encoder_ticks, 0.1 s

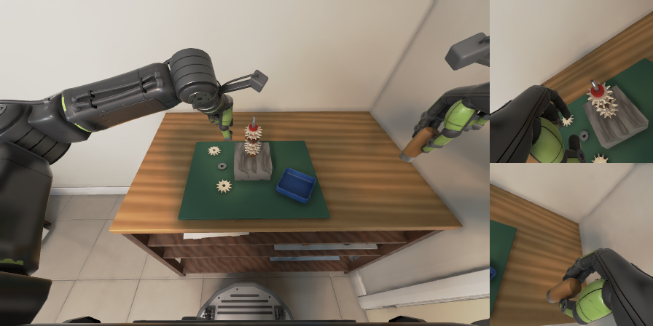R joints 133 82 -97 129 -98 100 -114, 370 -359 1110, 0 1 -100, 91 -41 0, 19, tips 14 29 124, 24 65 126, 6 60 124, -10 43 56, -22 42 51. L joints 92 29 -77 109 61 -89 80, 495 38 1031, 0 -13 -99, -100 0 0, 16, tips 17 -24 106, 17 -67 107, 6 -43 73, -10 -40 65, -22 -39 59. Torso joints 383. Base. Head 0 49. Camera 100 -1 1349, 66 0 -75, 0 -100 0
3561,2981,940,3512,930,3184,747,19,14,29,124,24,65,126,6,60,124,-10,43,56,-22,42,51,3096,2382,1173,3293,2744,1035,2955,16,17,-24,106,17,-67,107,6,-43,73,-10,-40,65,-22,-39,59,383,0,0,2048,2047,2601

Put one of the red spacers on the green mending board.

3561,2981,941,3512,931,3184,746,4,18,51,117,21,48,120,5,54,121,-10,43,56,-22,42,50,3115,2297,1178,3168,2746,1045,2918,15,17,-25,106,17,-67,107,6,-44,74,-9,-40,65,-21,-39,59,383,0,0,2048,2048,2600
